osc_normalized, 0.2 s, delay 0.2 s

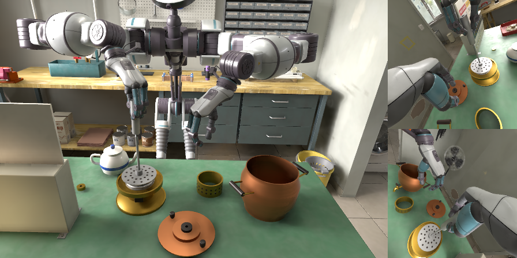R 745 -88 1167, 4 0 -100, 79 61 3, 15, tips 22 39 153, 29 74 154, 6 75 154. L 766 127 1091, -1 0 -100, -68 74 0, 31, tips 22 -32 153, 30 -83 154, 6 -85 154. Base. Camera 1518 78 1482, -90 2 -43, 1 100 2

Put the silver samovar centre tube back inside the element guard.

[0.003, 0.002, -0.182, 0.000, 0.000, 0.000, 0.99, 0.000, 0.000, 0.000, 0.000, 0.000, 0.000, 0.000, 0.000, 0.000, 0.000, 0.000, 0.000, 0.000, 0.000, 0.000, 0.49, 0.000, 0.016, 0.000, -0.001, -0.022, 0.001, 0.000, 0.006, 0.001, 0.000, 0.000, 0.000]
